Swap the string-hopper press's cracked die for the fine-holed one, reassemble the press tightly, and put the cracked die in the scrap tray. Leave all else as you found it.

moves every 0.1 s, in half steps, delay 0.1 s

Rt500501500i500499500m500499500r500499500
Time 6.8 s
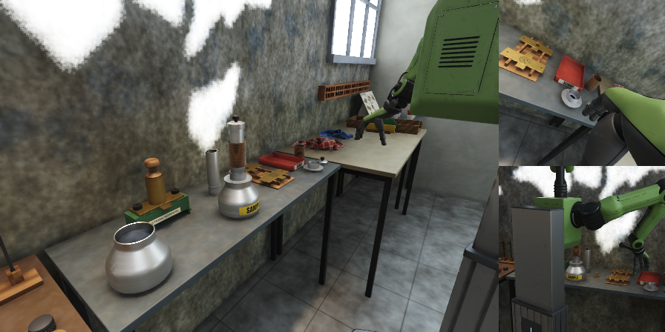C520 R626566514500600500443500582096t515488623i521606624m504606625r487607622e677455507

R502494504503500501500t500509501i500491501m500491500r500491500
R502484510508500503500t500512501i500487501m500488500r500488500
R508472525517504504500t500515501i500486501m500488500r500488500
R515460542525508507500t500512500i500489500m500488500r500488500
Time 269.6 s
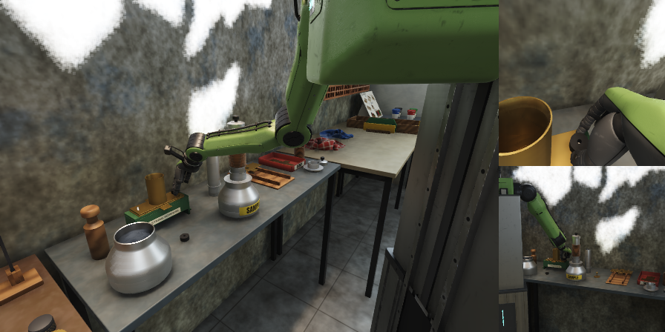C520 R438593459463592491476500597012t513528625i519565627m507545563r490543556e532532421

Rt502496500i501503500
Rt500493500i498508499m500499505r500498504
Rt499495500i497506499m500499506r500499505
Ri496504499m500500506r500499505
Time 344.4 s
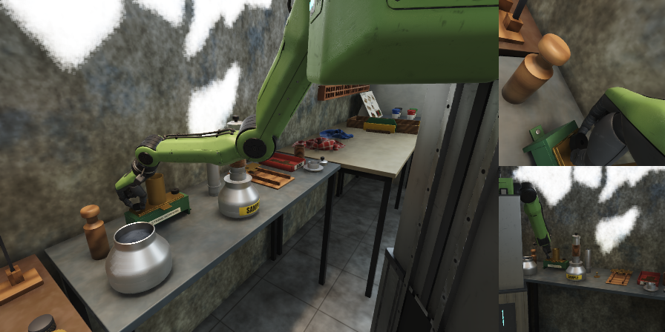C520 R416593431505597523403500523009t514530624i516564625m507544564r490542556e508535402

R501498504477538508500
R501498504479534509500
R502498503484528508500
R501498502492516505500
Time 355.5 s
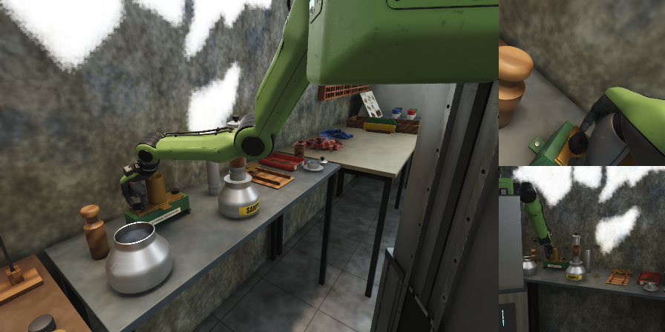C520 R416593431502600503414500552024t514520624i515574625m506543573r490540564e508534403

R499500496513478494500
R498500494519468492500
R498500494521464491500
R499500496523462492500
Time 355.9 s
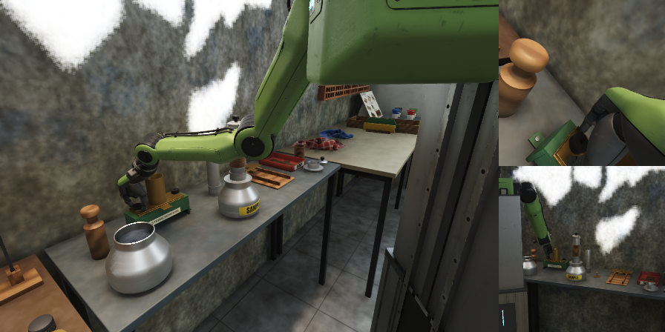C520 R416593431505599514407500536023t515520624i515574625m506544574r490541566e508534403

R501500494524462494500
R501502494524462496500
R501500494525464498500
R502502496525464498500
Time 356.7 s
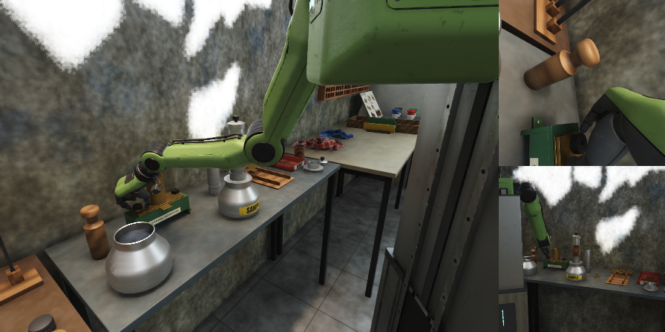C520 R416593430493588548401500486023t515520624i515574625m506544574r490541566e513537401

R501500497t500512500i500489500
R500500500500500500500t500504499i500495499
Rt502518494i503482494m500500498r500500498
Rt504535484i506466484m500500497r500500497
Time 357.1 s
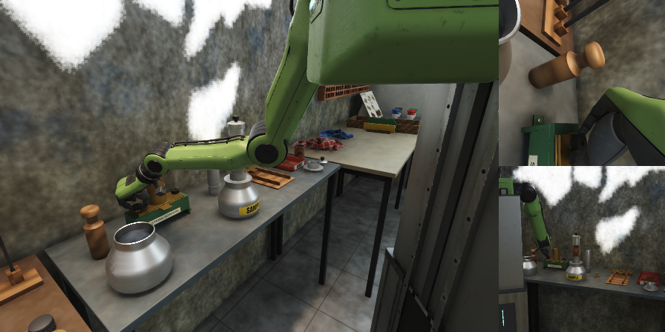C520 R416593430490586550402500481013t515528625i515567626m506544574r490541566e514537401

Rt506545475i508457475m500500497
R500498500493510500500i508458475m500500497r500500497
R498496501484520498500t508545475i508457475m500500497r500500497
R495496503477530498500m500500497
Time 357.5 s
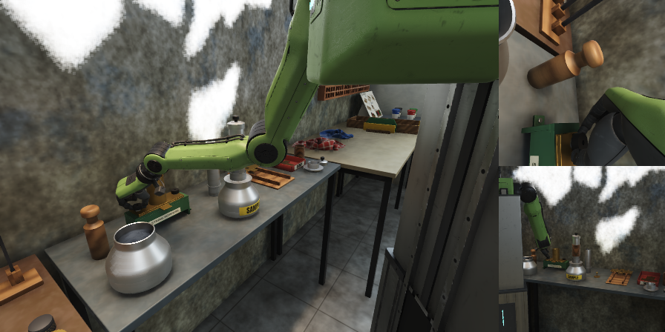C520 R416594430492588548401499485009t513531623i516565625m507544570r490541562e514537401

R494494506475534498500m500500497r500501497
R497494507474538500500t511543476i508458476m500500497
R495494508474538500500t511542478i507460478m500500497r500501497
R497496509475538502500t510540479i507461480m500500497
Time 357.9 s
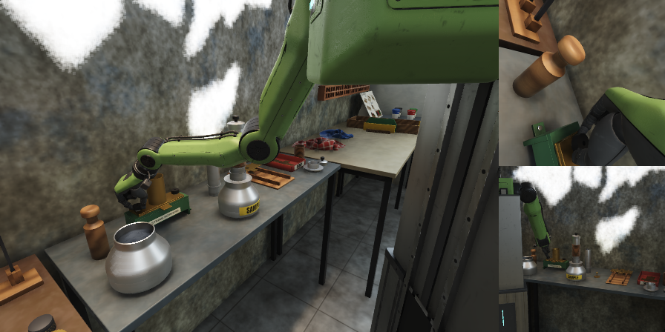C520 R416594430502595531400499510008t513531624i516565625m507544566r490542559e510536401

R499496513476540504500t508539480m500500497r500501498
R499496513477540508500i506463481m500501498
R502496513479538509500t511538481r500501499
R503496515481534508500i506465482
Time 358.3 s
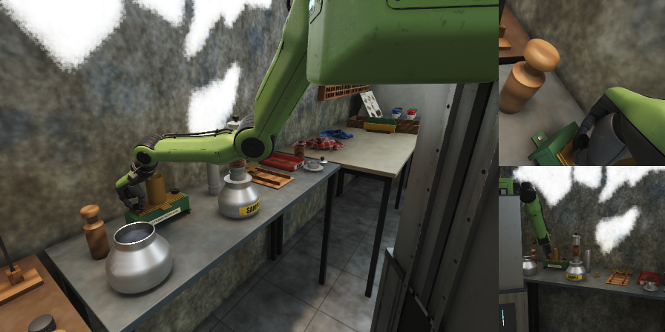C520 R415594429505599513407499536008t510531623i517563624m507544563r490543556e507534402

R504496514484530505500
R503496512491520504500t514537482i505466483
R505498511i505467484
Rt515536482i505468484
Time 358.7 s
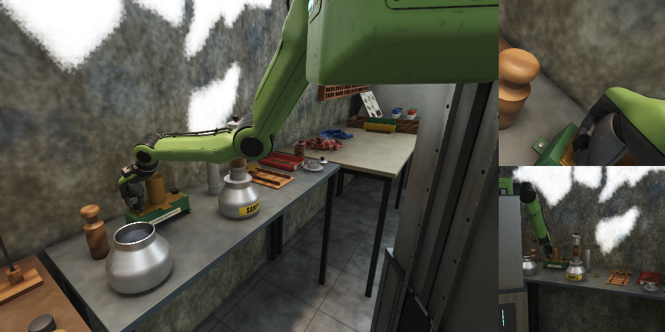C520 R415593429502600503414500551008t510531623i517563624m507545563r490543556e507534403

Rt514536483i504469485
Rt511529488i503474489
Rt504512497i501490497
Rt498500500i499501500
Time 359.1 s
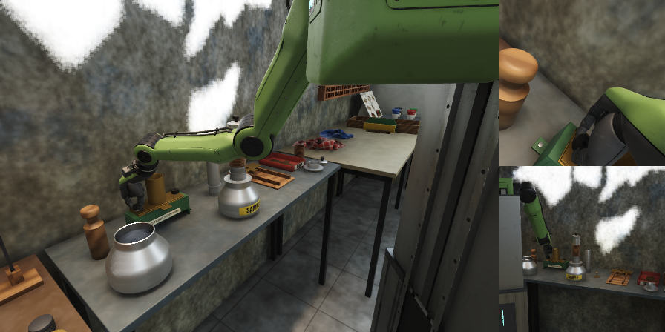C520 R415593430502600503414500551009t512530624i519563625m507545563r490543556e507534403

Rt498498500i499502500
Rt499498499i499502499
Rt499497499i500503500
R500500500500500500500t501490499i499509500m500499505r500498504
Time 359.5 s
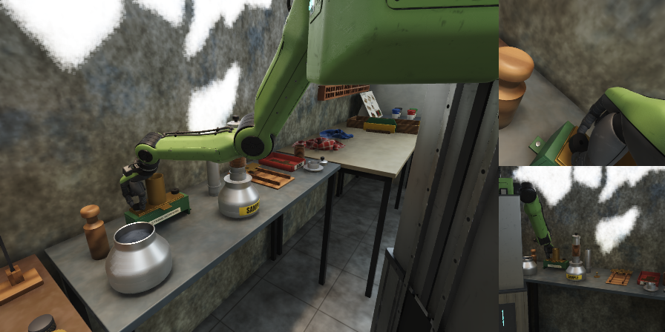C520 R416593431502600503414500552015t511527623i517567625m507545563r490543556e508534403

Rt502492501i498509501m500500506r500499505
Rt503496501i498504500m500500506r500499505
Ri499499500m500500506r500499505
R502500499500498500500t502501500m500499505r500499505
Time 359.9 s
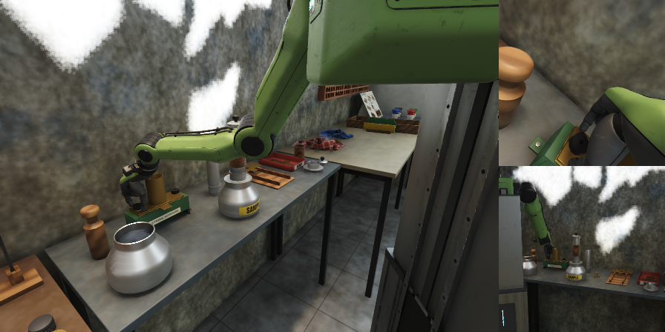C520 R415593431502600503414500552025t513519624i515575625m507544569r490542561e507534403

R502500499505490497500
R501500497513478494500
R498500497519470492500
R499500496521464491500m500500501
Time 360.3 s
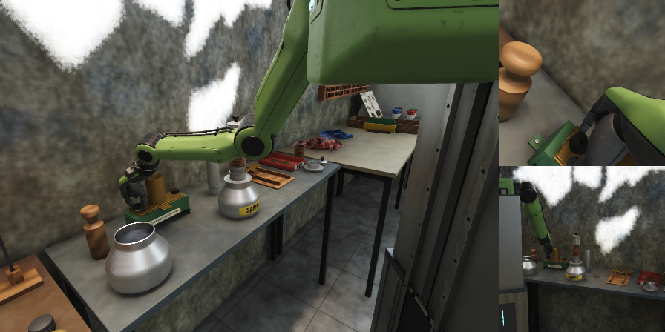C520 R415593431505599512408500539023t515520624i516573625m507543574r490541566e507534403

R499500496523462492500
R501500494524462494500
R501502494524462496500
R501502494525464498500
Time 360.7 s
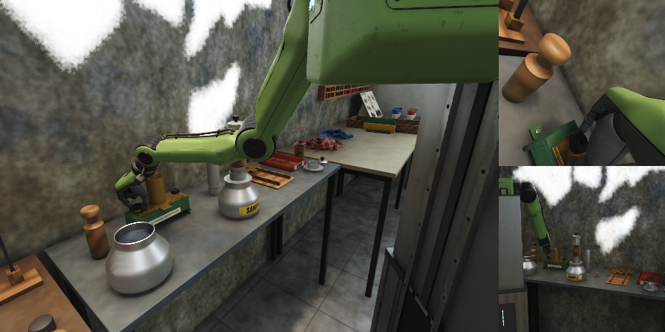C520 R416593431504596528401500516023t515520624i516573625m507543574r490541566e508535402

R501502494525464498500
R504502495526464500500
R504500495523468502500
R504502495519474504500t500502500i499498500
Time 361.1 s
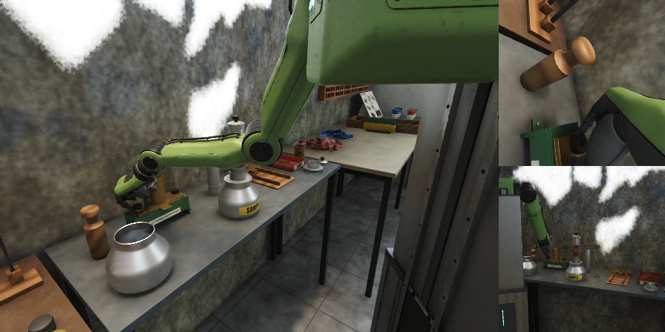C520 R416593430494588546401500488023t515520624i516573625m507543574r490541566e513537401

R501502497511484502500t500511500i500489500
hold
R500500500500500500500t500505500i500495500
R500500500t501510497i501490496m500500499r500500499
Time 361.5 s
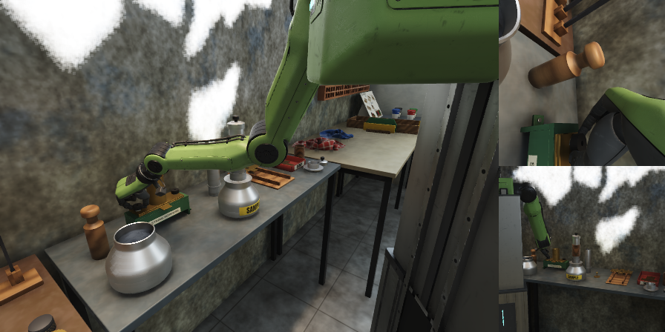C520 R416593430490586551402500481012t515528624i515566626m507543574r490541566e515537401

Rt503528489i505473488m500500497r500500497
Rt506542478i509459476
Rt506542477i506459475m500500497r500500497
Rt505542477i504458475m500500497r500500497
R499498498493508497500m500500497
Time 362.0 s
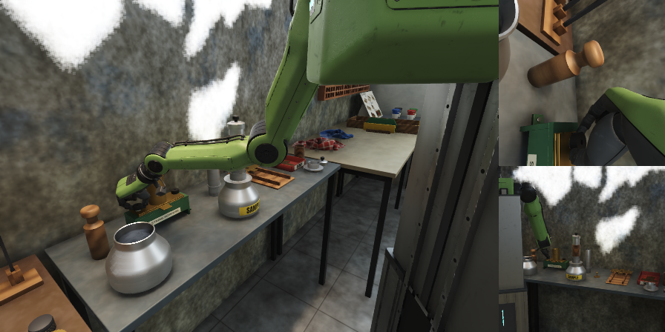C520 R416594430490586550402500481008t515531623i516565624m507543571r490541562e515537401

R497496502484520498500m500500497r500501497
R495496503477530498500m500500497
R496496505476534499500
R497496507474538500500i508459477m500500497r500501497
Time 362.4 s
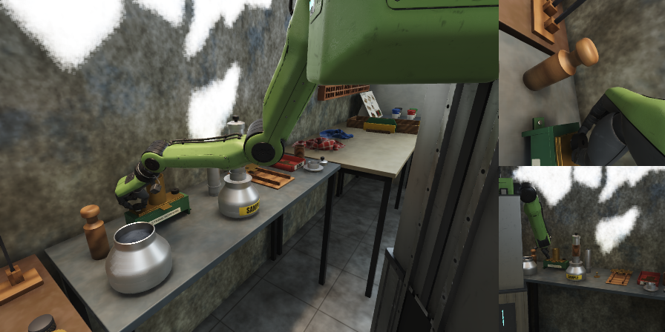C520 R416594430497590543400500493008t512531623i516565624m507544567r490542559e512536401

R497494507475538502500t511540479i507460478m500500497
R498494508475538502500t513539479i507461479
R499494510476540504500i506462480m500501498r500501499
R499494510477540505500t516539480i506463481
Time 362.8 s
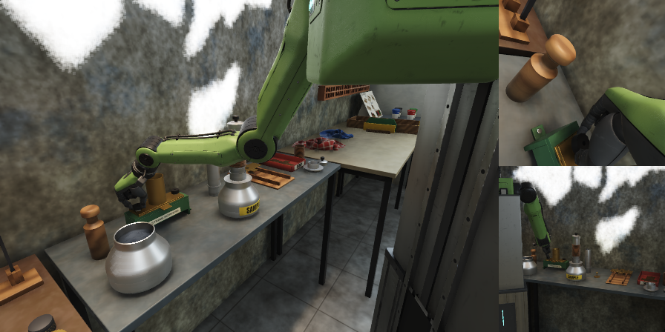C520 R415594430504597525402499519008t508531623i517563624m507544564r490543556e509535402

R502496511478538507500m500501499
R504496509481534508500t518539480i505465482
R505496508483530506500t519539481i505466483
R505496508491520504500
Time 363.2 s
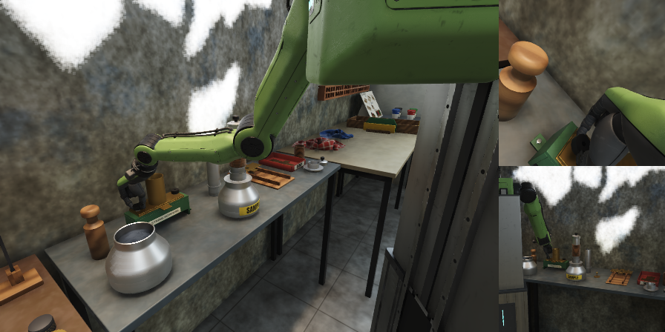C520 R415594430503600508410499544009t505530623i517562624m507545563r490543556e507534403

Rt521538482i504468484
Rt522536483i504469485
Rt522535484i503471486
Rt517529489i502475489
